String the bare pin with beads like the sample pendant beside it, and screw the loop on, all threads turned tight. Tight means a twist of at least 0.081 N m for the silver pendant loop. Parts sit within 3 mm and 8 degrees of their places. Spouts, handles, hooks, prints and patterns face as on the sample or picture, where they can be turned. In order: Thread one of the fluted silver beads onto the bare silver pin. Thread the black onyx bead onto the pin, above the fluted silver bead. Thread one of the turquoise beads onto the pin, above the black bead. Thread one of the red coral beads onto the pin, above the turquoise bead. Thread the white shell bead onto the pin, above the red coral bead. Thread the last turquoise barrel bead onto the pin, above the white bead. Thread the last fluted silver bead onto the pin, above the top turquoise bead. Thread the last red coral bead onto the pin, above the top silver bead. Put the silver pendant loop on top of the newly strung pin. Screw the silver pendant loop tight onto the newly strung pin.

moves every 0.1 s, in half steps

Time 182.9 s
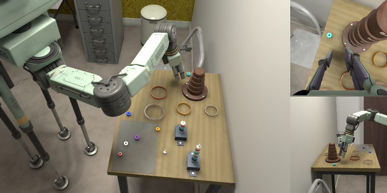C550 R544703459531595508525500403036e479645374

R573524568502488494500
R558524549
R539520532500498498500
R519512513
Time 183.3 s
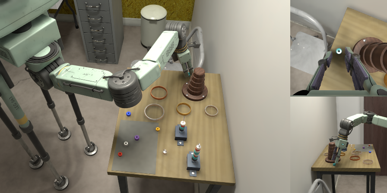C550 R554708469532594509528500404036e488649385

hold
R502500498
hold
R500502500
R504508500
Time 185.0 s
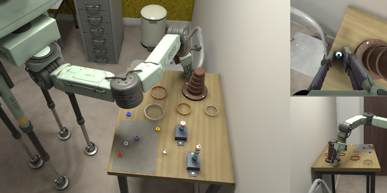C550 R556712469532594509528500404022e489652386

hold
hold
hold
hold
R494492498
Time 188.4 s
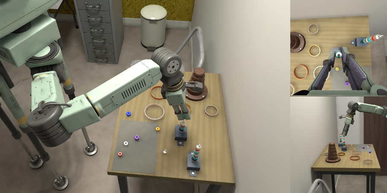C550 R538681386533594495485501401018e440642347

R500534500
R500544500
R500540500
R500528500
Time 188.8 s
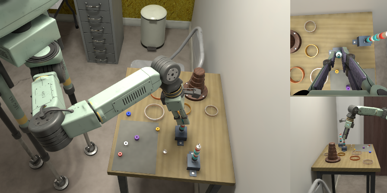C550 R538689386533594495485500401018e440646345

R500514500
hold
hold
hold
R500502500500500500518
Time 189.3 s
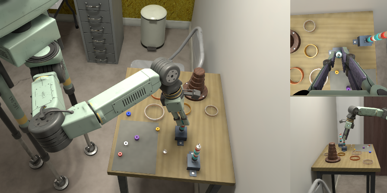C550 R538690386533594495485500401018e440646345

hold
hold
hold
hold
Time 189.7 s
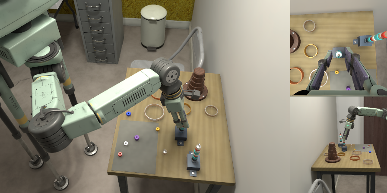C550 R538690386533594495485500401036e440646345

hold
R492496502
R476490503
R452486500500502500500
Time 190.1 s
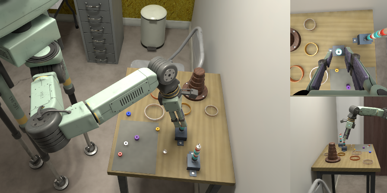C550 R535689386533594495485500401036e439646345

R426488497500504502500
R406500492502508504500
R401512485502510506500
R399524481502514506500
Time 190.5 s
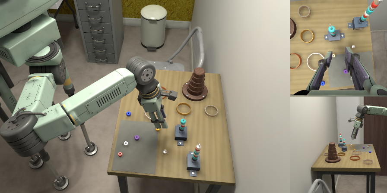C550 R516690384531595494479500402036e424645341

R399532479502514506500
R401540477502514508500
R403544475502514508500
R409548476502512506500
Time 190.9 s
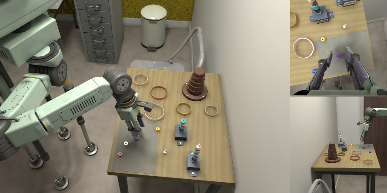C550 R496698379526596492469500405036e405649340

R417550476502510506500
R435548481502506504500e432534507
R455542486e452534506
R476526493
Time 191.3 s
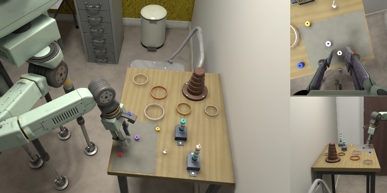C550 R484707375525597492466501406036e389656341

hold
R498502500
hold
hold
R504512498504502510500
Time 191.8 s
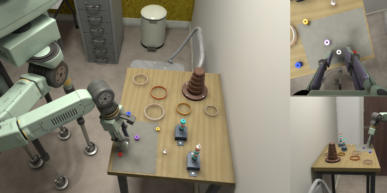C550 R484708375524597492466500406036e388657341

R506522496507502520500
R508528496509500524500
R506524498507500520500
R504516498503500512500
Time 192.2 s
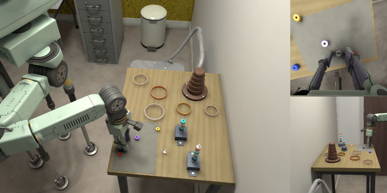C550 R485713375510599497465500406036e397656339

hold
hold
R500502500500500500491
hold
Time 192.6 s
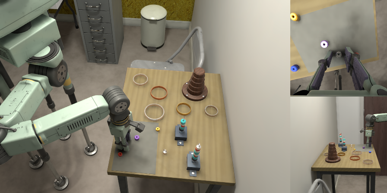C550 R485713375507600497465500406036e399655339

hold
hold
R500502502500500498485
hold
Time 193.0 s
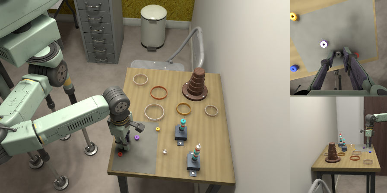C550 R485713374507600497465499406024e399655339

hold
R500502500502500500500
R502498500
R506486500
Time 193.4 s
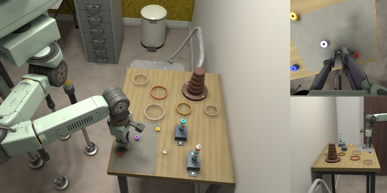C550 R485713375507600497465500406015e399655339

R516470503
R534452508
R554440511
R567434513
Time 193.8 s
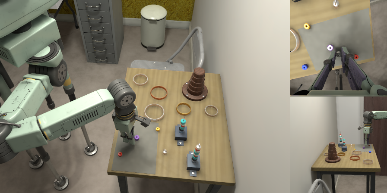C550 R492704376507600498465500406015e406651339

R577434516
R581438516
R583440516
R585442516
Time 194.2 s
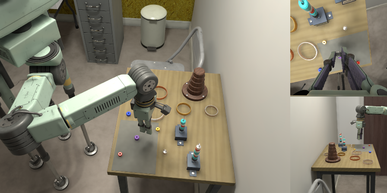C550 R508691379507600498465500406015e423643342

R587444516
R589450518
R591454518
R587466516
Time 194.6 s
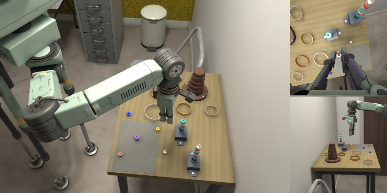C550 R526680383506600498465500406015e441637349

R581478516
R558500511
R534516506
R514516501
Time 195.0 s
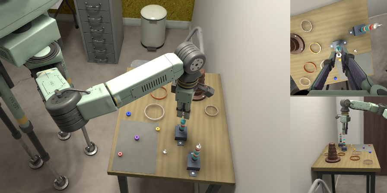C550 R539679386507600498465500406015e452636355

hold
hold
hold
R500506500
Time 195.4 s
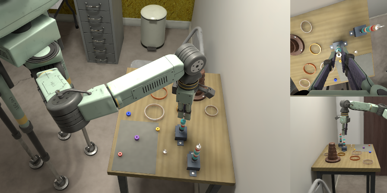C550 R539680385507600498465500406015e452637355

R500512502
R500516502
R500516500
R500520500
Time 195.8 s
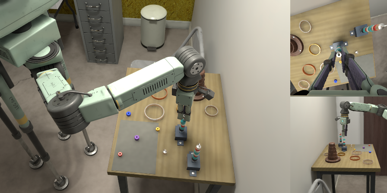C550 R540683386507600498465500406015e452638354

R500528500
R500528500
R500520500
R500510500
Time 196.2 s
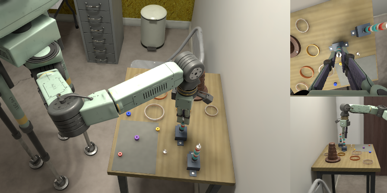C550 R540688386507600498465500406015e452640353

hold
hold
hold
R500500500500500500520
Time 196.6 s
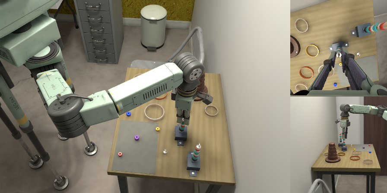C550 R539688386507600498465500406015e452640353

hold
hold
hold
hold
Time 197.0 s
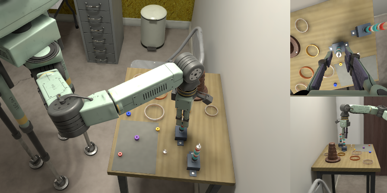C550 R540688386507600498465500406035e452640353

hold
R492492502
R482480503
R460472502498502500500e471490489
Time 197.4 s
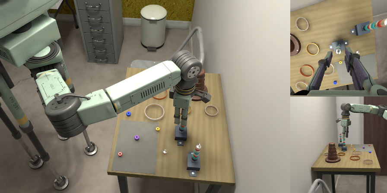C550 R537685386507600498465500406035e451639353

R432472497498504498500
R409480486498508494500
R399496475496514490500
R397516469494520490500
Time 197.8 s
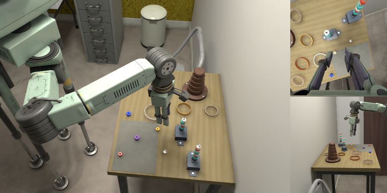C550 R519683383513599494458500409035e435637347

R400530465494522490500
R402540461494522490500
R406544460494520490500
R408552460492520490500
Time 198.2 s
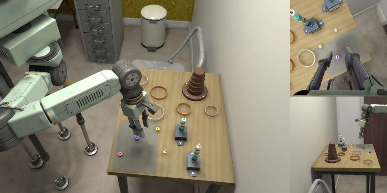C550 R501690376519598488446500416035e410640342

R414554460492520490500
R420556462492520490500e394540505
R426558462492520490500
R441552469492516494500
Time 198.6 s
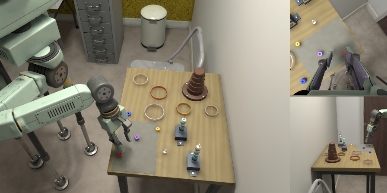C550 R483703367525594479434501425035e387648343

R459542478
R478526489
R492512496
R498504500500500500500
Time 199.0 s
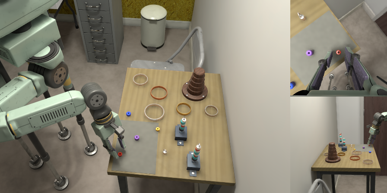C550 R479708365525594477432500426035e380651345

hold
R500500500
R502504498504500504500
R506514494510500510500
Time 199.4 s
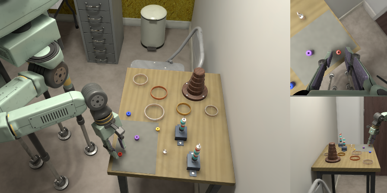C550 R479708365524594478432500426035e380651344

R508522492515500517500
R508524494517500519500
R504518498513500515500
R502510500
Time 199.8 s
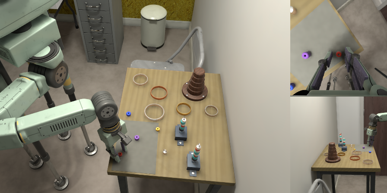C550 R480713364512599488432500426035e386652342

R500502500
hold
R500500498500500500490
hold
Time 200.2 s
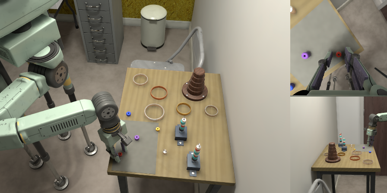C550 R480713363512599488432500426034e387652342

hold
hold
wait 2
R500500500500500500485
hold
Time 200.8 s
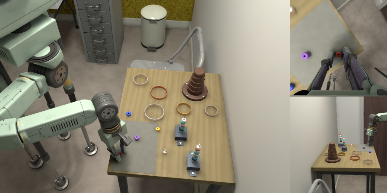C550 R480713363512599488432500426025e387652342

hold
hold
hold
hold
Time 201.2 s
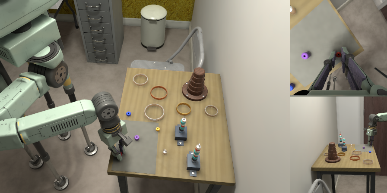C550 R480713363512599488432500426015e387652342

R504492502
R512476505
R527458511500498500500
R551442518500496500500
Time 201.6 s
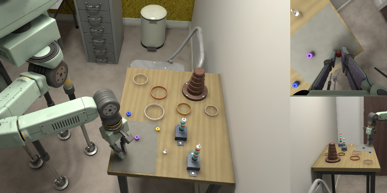C550 R483708364513599488433500426015e390650342

R569434527500492500500
R579434530500488500500
R587436532500486500500
R591440532500486500500
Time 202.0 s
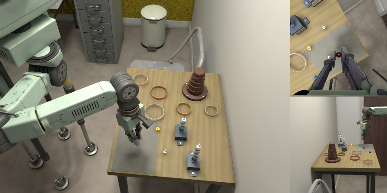C550 R498695370513599489438500421015e408642342

R592442534500488498500
R590446534500488498500
R594448536500486498500
R594456534500486500500
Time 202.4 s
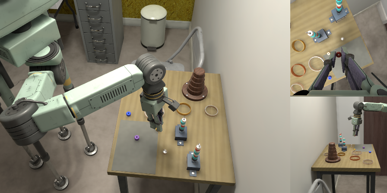C550 R518683378514599491446500416015e428636346

R592462534500488498500
R592470534500488498500
R579486530498490498500
R553508519
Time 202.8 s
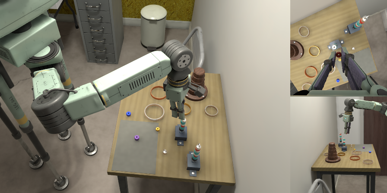C550 R534677384514599493453500412015e446634353

R528518507
hold
hold
hold
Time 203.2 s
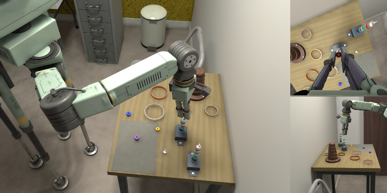C550 R539679386515599492454500411015e449634354

hold
R500508500
R500514502
R500518500
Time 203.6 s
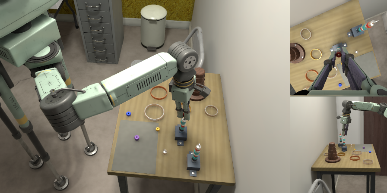C550 R539681386515599492454500411015e449635353

R498518500
R498520500
R500522500
R500514500
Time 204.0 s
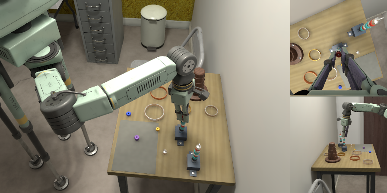C550 R539685386515599492453500411015e449637353

R500506500
hold
hold
R500500500500500500521
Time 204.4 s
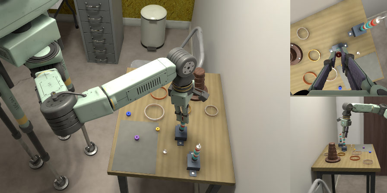C550 R539685386515599492453500411015e449637352

hold
hold
hold
hold
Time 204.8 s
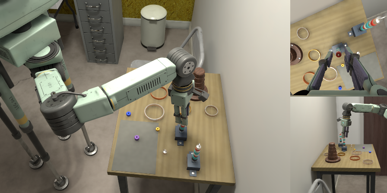C550 R539685386515599492453500411036e449637352

hold
R496492502
R486480505e492496498
R470472505500494500500
